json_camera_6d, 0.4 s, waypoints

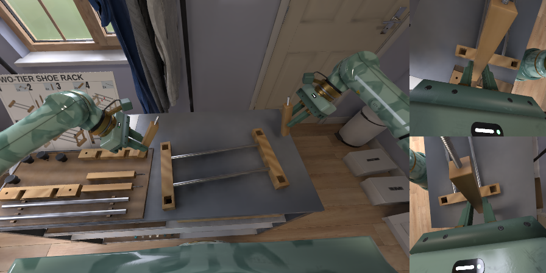R 293 -56 569, -50 58 65, -18 -80 58, 21. L -199 25 529, 49 42 76, 20 80 -57, 21. Base. Camera 595, 0 -59 -81
{"right": {"position": [0.293, -0.056, 0.569], "rotation": [-0.850, -0.172, -0.498, -0.177, -0.797, 0.578], "gripper": 0.021}, "left": {"position": [-0.199, 0.025, 0.529], "rotation": [0.848, -0.432, -0.308, 0.198, 0.796, -0.571], "gripper": 0.021}, "base": [0.000, 0.000, 0.000]}

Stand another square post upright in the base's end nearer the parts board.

{"right": {"position": [0.293, -0.050, 0.577], "rotation": [-0.814, -0.211, -0.541, -0.176, -0.798, 0.576], "gripper": 0.000}, "left": {"position": [-0.195, 0.029, 0.537], "rotation": [0.735, -0.511, -0.447, 0.197, 0.791, -0.580], "gripper": 0.000}, "base": [0.000, 0.000, 0.000]}
